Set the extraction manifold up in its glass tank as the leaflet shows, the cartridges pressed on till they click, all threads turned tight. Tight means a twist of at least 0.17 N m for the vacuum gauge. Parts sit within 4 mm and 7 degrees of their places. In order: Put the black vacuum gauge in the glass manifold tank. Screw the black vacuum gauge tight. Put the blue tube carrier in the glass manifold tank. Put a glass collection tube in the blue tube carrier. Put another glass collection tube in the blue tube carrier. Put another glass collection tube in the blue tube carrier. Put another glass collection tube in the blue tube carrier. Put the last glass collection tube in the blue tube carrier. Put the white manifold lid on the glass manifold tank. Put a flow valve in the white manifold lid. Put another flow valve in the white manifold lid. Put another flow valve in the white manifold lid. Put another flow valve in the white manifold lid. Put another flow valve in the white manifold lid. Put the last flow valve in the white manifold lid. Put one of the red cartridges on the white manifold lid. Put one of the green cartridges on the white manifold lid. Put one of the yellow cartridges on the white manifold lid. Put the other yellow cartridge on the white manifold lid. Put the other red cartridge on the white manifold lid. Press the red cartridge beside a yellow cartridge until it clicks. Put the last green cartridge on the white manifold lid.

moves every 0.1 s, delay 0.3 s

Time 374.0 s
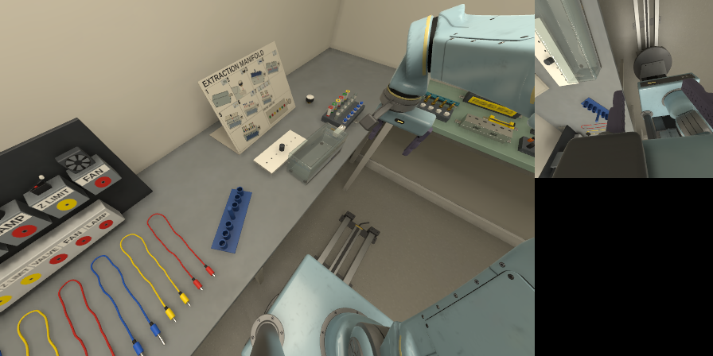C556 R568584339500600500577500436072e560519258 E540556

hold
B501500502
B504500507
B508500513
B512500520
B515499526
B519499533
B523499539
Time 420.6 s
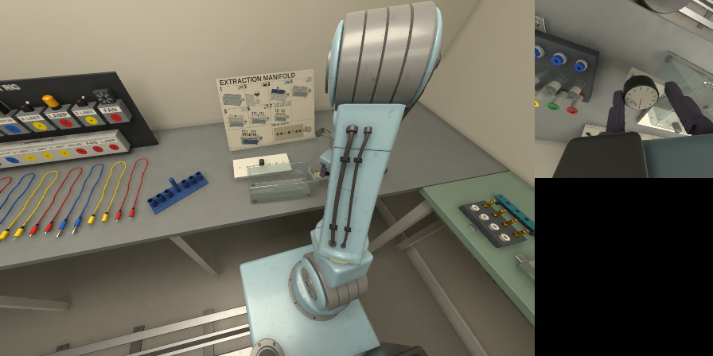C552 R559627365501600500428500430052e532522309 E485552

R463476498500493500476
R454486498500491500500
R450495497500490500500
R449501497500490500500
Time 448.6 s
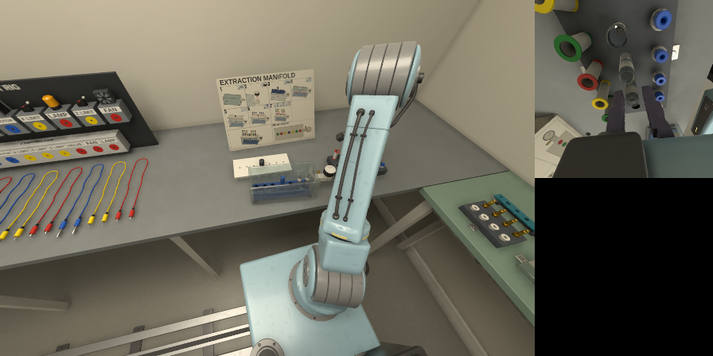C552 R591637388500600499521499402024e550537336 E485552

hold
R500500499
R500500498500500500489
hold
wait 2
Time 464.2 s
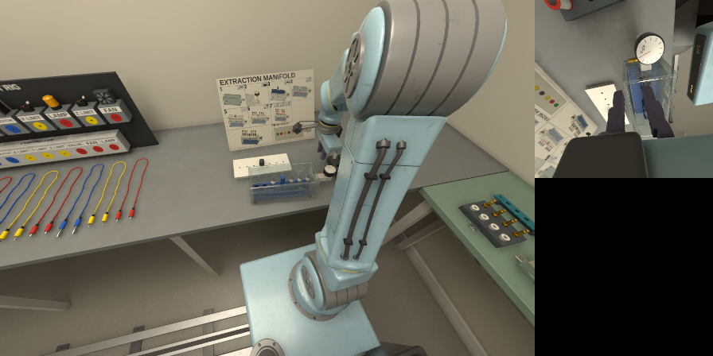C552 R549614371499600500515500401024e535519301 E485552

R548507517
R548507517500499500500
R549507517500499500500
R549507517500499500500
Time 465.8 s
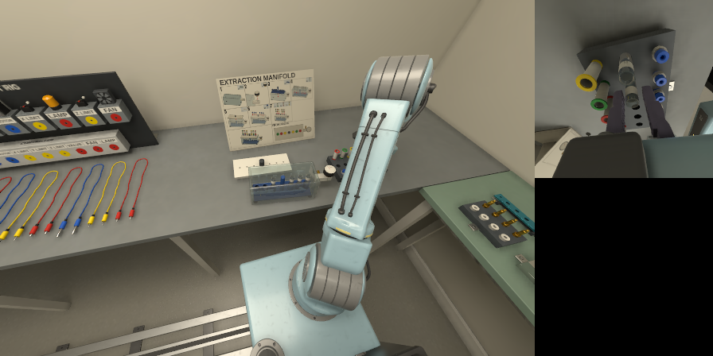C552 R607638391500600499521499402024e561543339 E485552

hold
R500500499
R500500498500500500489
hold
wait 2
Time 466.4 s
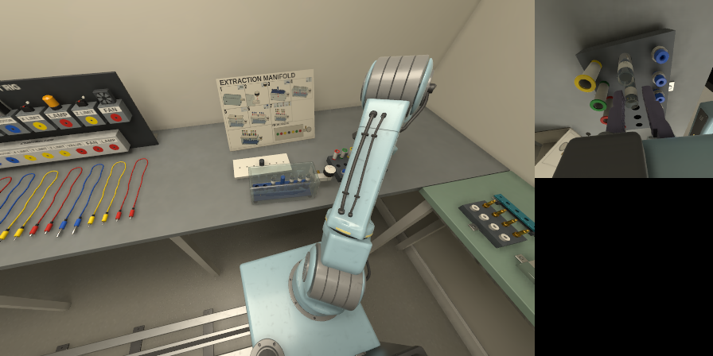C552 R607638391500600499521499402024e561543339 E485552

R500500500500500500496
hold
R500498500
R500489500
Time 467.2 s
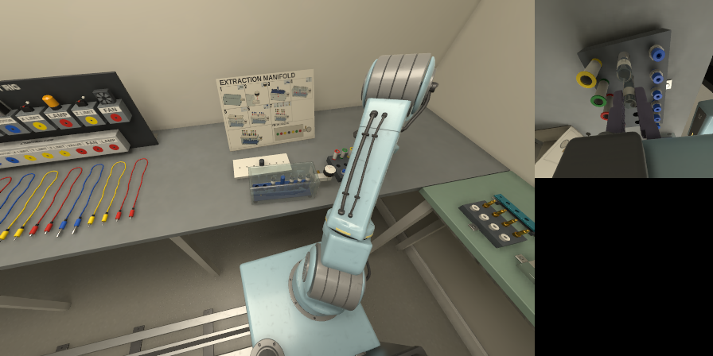C552 R607634391500600499521499402015e560542338 E485552

R469463490500501500500
R458478487
R451489484500501500500
R448495482
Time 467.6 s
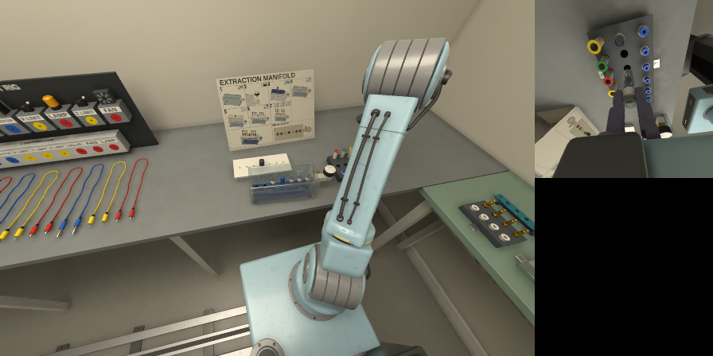C552 R601616389500600500521500402015e555534330 E485552

R448496482500501500500
R449497483500502501500
R448497483
R449497483499501500500
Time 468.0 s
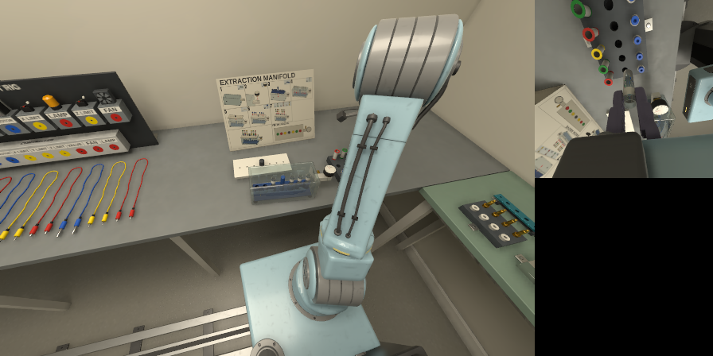C552 R580611382501600500519500402015e544526318 E485552

R450497484499501500500
R448497484500501500500
R449496483500501500500
R448496483
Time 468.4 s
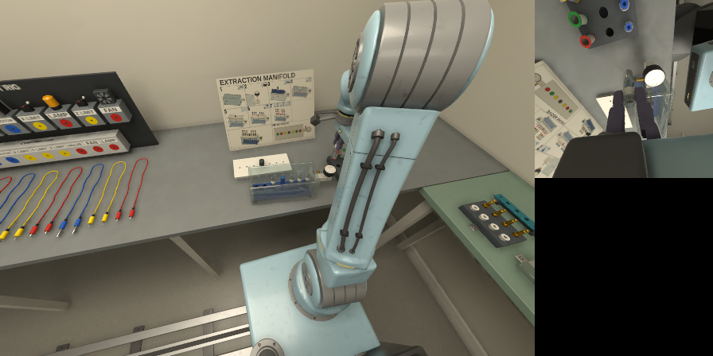C552 R557609374500600500516500401015e537520305 E485552

R449497483500501501500
R449497483500502501500
R450497483
R449498484500501500500
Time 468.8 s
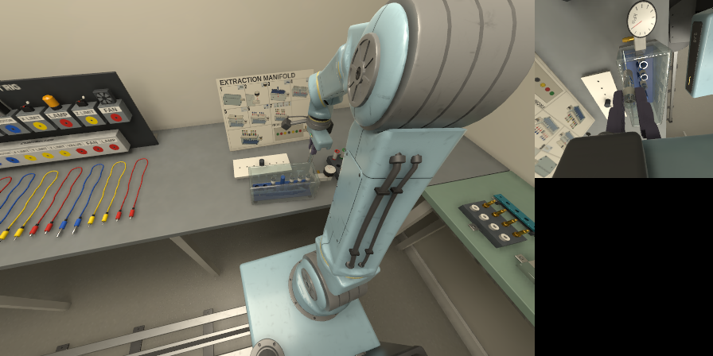C552 R534608367501600500515500401015e534518295 E485552

R449501484
R455513485500501500500
R463526488
R476534493499501501500
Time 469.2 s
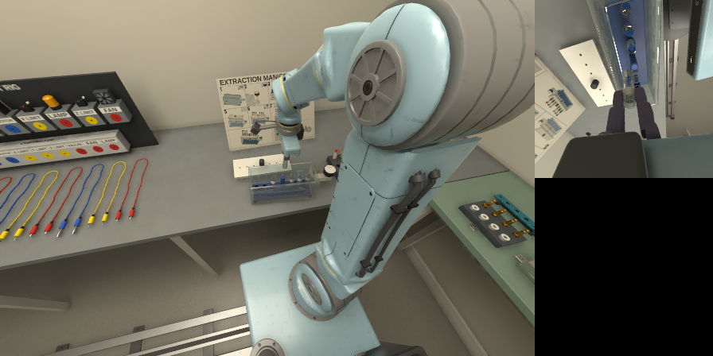C552 R512607359501600500513500401015e532517289 E485552

R489534497
R497526499
R499515499
R501506500
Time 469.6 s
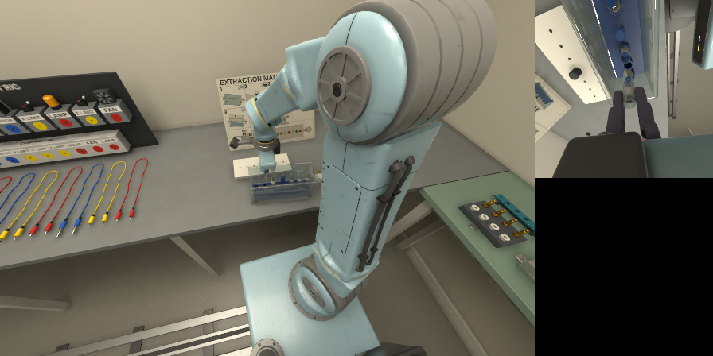C552 R498618354500600499511499401015e526518293 E485552

hold
hold
hold
R500502500
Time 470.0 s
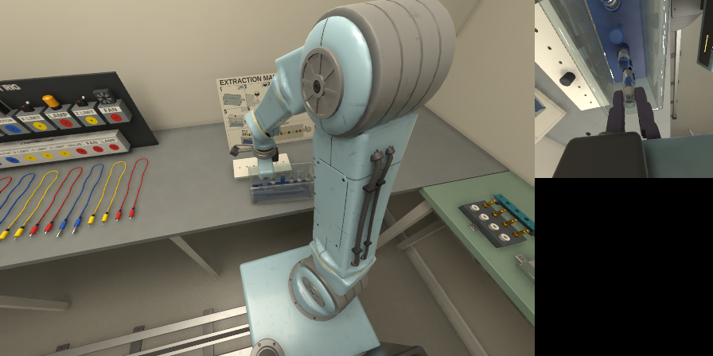C552 R498624354500600499511499401015e523519297 E485552

R500505500501500500500
R500507500
R500508499
R500511500
R500514500
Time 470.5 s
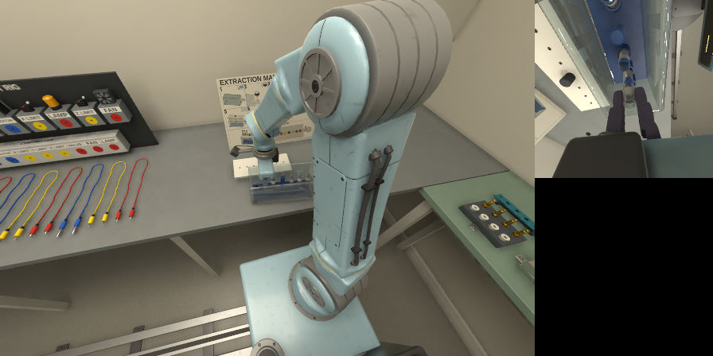C552 R498625354500600500511500401015e523519298 E485552

R500514500
R500512500
R500509500
R500506500
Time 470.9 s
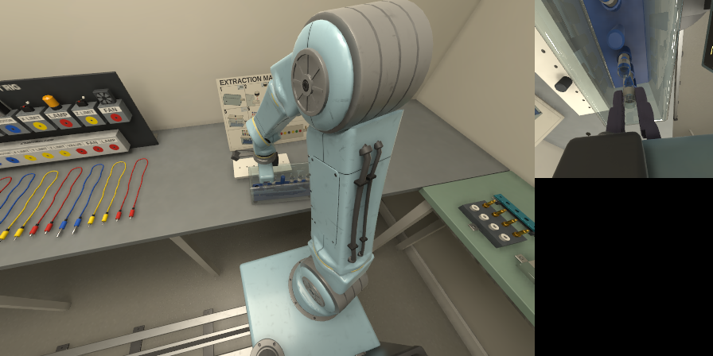C552 R498630354500600500511500401015e521520301 E485552

R500503500
hold
hold
R500500500500500500510
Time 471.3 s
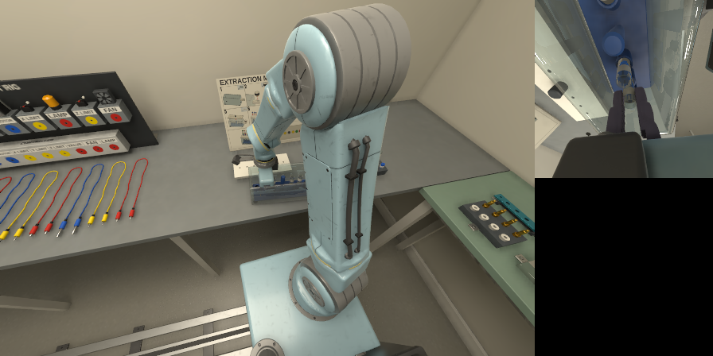C552 R498634354500600500511500401015e519522303 E485552

R500500500500500500509
hold
hold
R500498500
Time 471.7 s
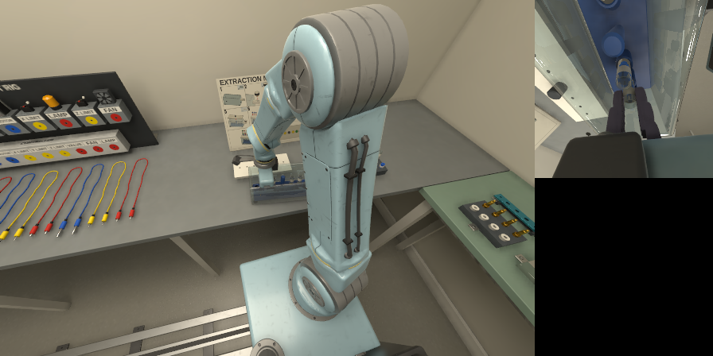C552 R498635354500600500511500401018e519522304 E485552

R500489500
R500477501
R503464502
R509455503
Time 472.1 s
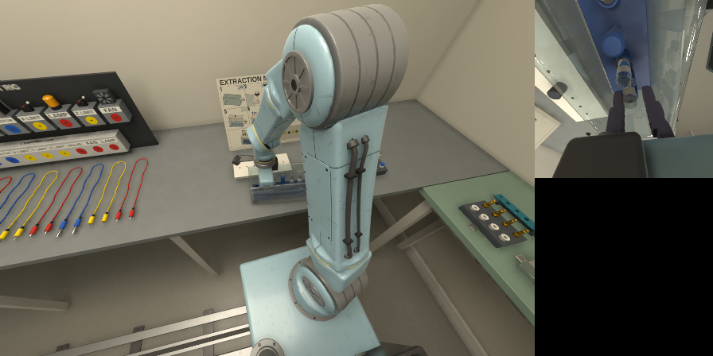C552 R498634354500600500511500401024e519522303 E485552

R519455506
R528461510500499500500
R538474513
R546485515499499500500
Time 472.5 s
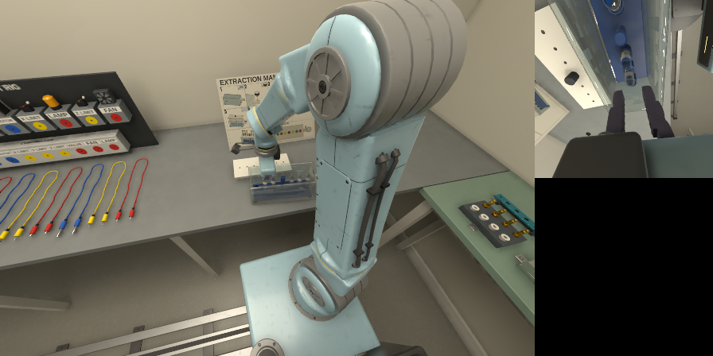C552 R500620355500600500511500401024e526518295 E485552

R550496516
R551503516500499500500
R552507517
R552509517500499499500
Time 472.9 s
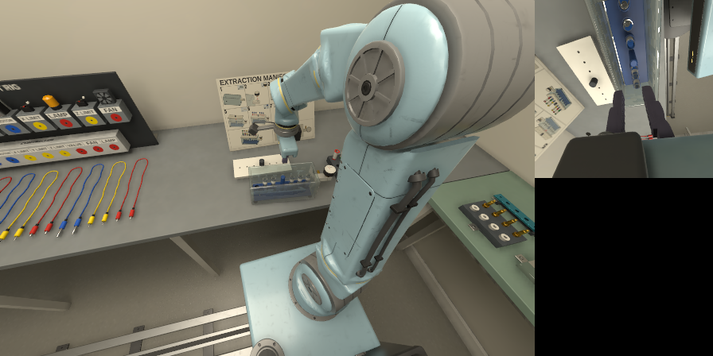C552 R516607360500600500513500401024e532517290 E485552

R551510517500498499500
R552509517
R552508517501499500500
R552509517
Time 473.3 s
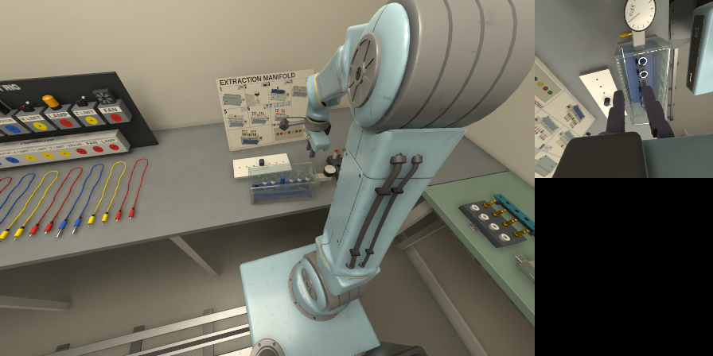C552 R538609368500600499514500401024e534518296 E485552

R551509516500499500500
R552509517
R551509517500499499500
R551508517
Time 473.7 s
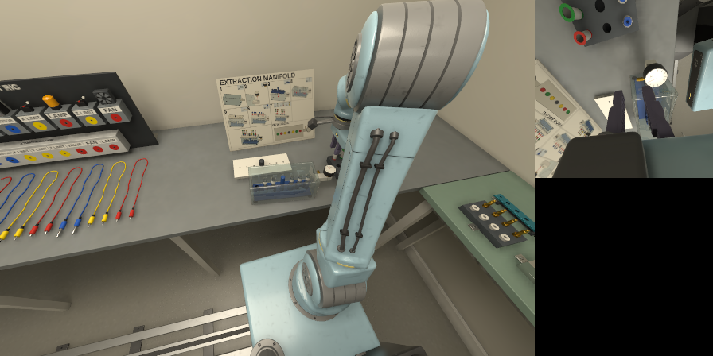C552 R561613375499600500516500401024e538521308 E485552

R552509517500499500500
R552509516500499500500
R551510517500499500500
R550513517
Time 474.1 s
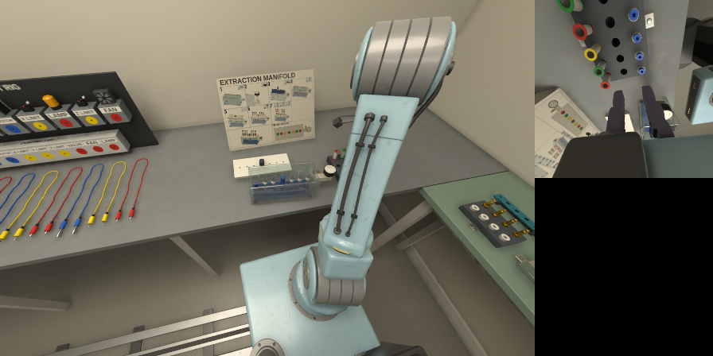C552 R584617383500600500518500402024e546527321 E485552

R543522514501499499500
R533530510501499499500e527523518
R517530506
R506526502
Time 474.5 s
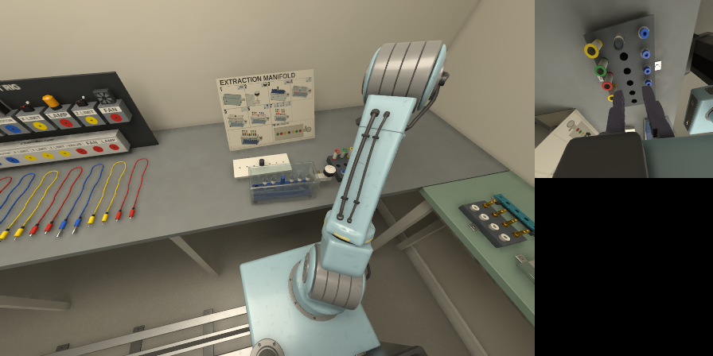C552 R606622390499600499520499402024e558537333 E485552

R500518500
R499511500500500500500
R499506500
hold
